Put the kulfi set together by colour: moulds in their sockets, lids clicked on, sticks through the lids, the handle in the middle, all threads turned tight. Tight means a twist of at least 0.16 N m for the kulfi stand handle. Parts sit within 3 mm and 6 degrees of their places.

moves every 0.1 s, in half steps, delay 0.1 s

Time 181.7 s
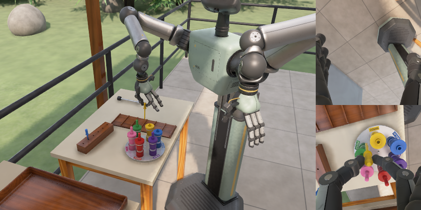C530 R486680567508599510587498451009t500486645i523589639m500513647r477591638e463578626 L573634443501600501450500586126t500576645i523426647m500426647r477426647e641548475

hold
R516508493497500497500
R529516486493500495500
R529518486491500494500
R521516489
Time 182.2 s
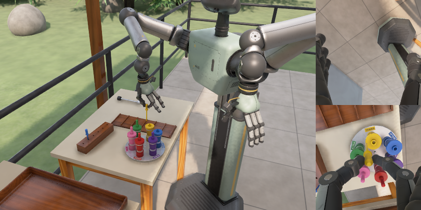C530 R490683565510599507587495451009t500486645i523589639m500513647r477591638e462581625 L573634443501600501450500586126t500576645i523426647m500426647r477426647e641548475

R512518496496500499500
R504520501
R501522503
R501526503
R499540502
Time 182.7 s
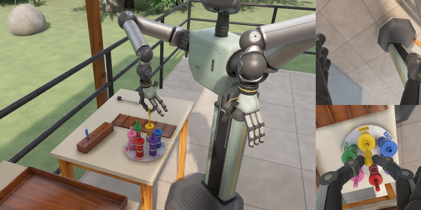C530 R492688564511599505587492451009t500486645i523589639m500513647r477591638e460586623 L573634443501600501450500586126t500576645i523426647m500426647r477426647e641548475

R501554503
R501558503e492532482
R501552503
R501540503
R501524503
